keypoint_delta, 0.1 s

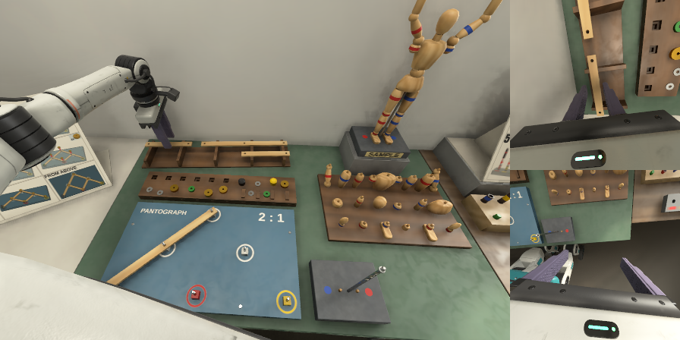R 387 265 30, 0 100 0, 96 0 -28, 128. L -303 501 563, 0 99 11, 1 11 -99, 38. Base. Head 16 50. Camera 565, 0 76 65, 100 0 0

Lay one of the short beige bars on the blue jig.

R500500500 L500501499499501501499500501 B500500500
